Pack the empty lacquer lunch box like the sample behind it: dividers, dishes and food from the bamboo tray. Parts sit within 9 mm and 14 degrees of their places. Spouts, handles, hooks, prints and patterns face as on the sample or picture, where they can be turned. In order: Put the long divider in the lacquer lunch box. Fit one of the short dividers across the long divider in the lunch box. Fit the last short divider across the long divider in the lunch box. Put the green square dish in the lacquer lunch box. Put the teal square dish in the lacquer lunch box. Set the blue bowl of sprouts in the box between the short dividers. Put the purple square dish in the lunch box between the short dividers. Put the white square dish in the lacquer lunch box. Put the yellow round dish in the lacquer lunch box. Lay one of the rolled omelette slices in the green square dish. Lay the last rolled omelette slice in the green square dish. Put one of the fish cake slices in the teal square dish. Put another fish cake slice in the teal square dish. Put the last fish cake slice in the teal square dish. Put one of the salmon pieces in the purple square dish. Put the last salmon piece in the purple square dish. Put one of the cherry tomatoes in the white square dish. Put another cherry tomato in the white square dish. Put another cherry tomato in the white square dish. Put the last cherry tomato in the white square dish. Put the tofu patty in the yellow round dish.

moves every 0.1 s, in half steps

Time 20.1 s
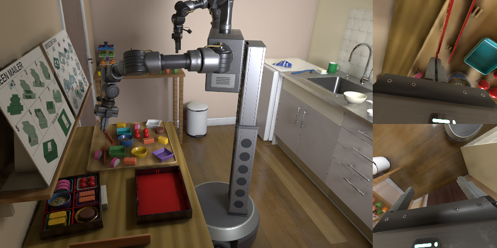C526 R487607768500600500489500401110e547521780 L396671579477596485580527553003e448576549

L543498455502458496500
L543498455502460496500
L541498455502460496500
L539498457504460498500
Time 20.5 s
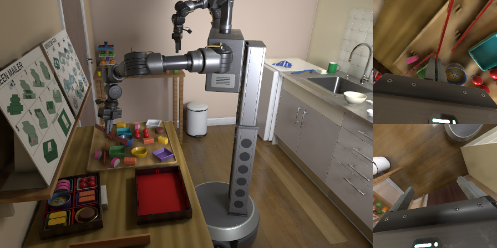C526 R487606768500600500489500401110e547521780 L404671569484597481563525574003e450576542

L541500457504458498500
Re500500500 L541498457504458498500e516494465
Re500500500 L541498459504458498500e514484471
L541498459504458498500e516480469
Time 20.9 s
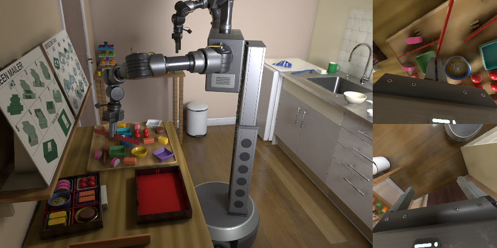C526 R487606768500600500489500401110e547521780 L412671561491598480538522590003e453575534

L539498459504460498500
L541498457504460498500
L539498459504460498500
L541500459504458500500e523486462
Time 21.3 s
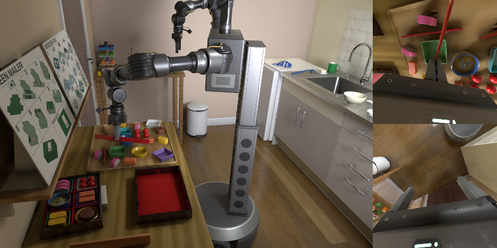C526 R487606768500600500489500401110e547521780 L420670552498598482511519598003e458574526

L541498459504458500500
L541496459504458500500
L541500459504460500500
L539500459504460500500
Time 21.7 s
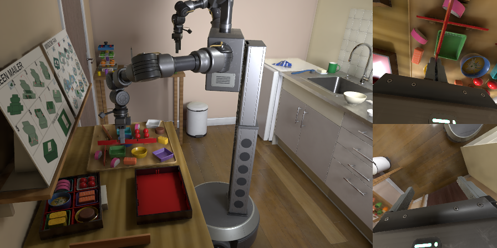C526 R487607768500600500489500401110e546520781 L428670544503599484482516597003e463573517

L539500459504460500500
L539500459504458502500
L539498459504458502500
L539498459504460502500
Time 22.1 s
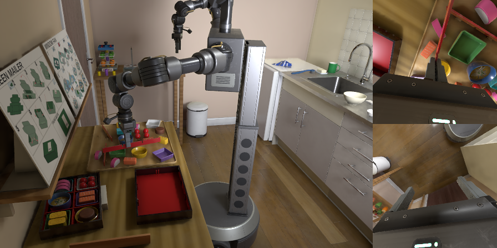C526 R487606768500600500489500401110e546520781 L436670536506599489455513588003e472574508

L537498461504460502500
L539498459502458502500
L537498459502460502500
L537500459502460502500
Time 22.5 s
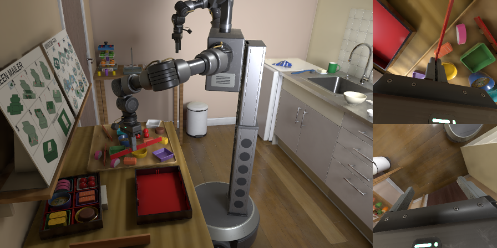C526 R487606768500600500489500401110e546520781 L444670527507599493432510572003e482575499

L537500459504458504500
L539498459502458504500
L539498459502460504500
L537498459502460504500
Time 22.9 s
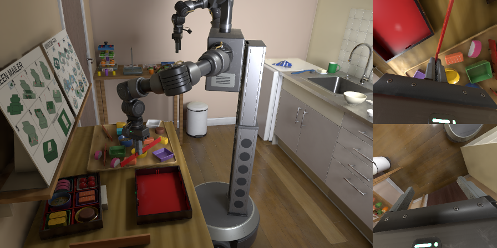C526 R487606768500600500489500401110e546520781 L451670519506600497413507549003e493576492

L537500459502460504500
L537500459500458504500
L537500459500458502500
L537498459500458504500
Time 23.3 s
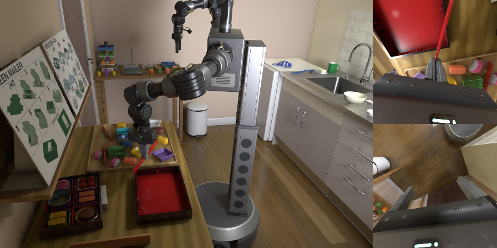C526 R487606768500600500489500401110e546520781 L459670511504600499403504522003e505577486

L539498457500460504500
L541498455500460504500
L546498449500464504500
L552500442500468504500e579514484
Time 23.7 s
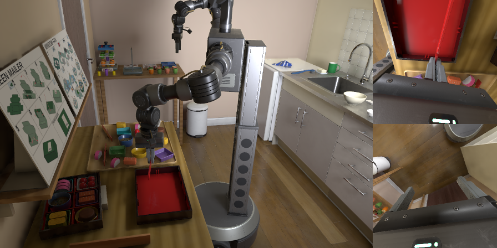C526 R487606768500600500489500401110e546520781 L467669501501600500400501495003e519578482

L547500451500478502500
L534498464
L515498481
L504500494
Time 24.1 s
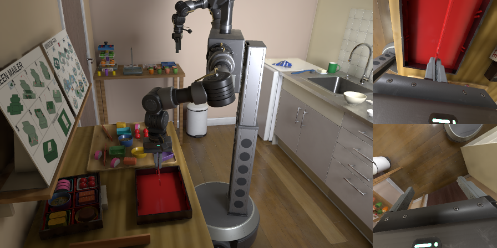C526 R488606767500600500489500401110e547521780 L474669493500600501401500485003e529580480

hold
hold
hold
L502500500500498500500
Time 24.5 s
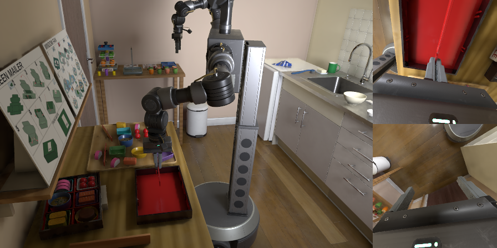C526 R487606768500600500489500401110e547521780 L474669493500600500401500485003e529580480

hold
hold
hold
hold
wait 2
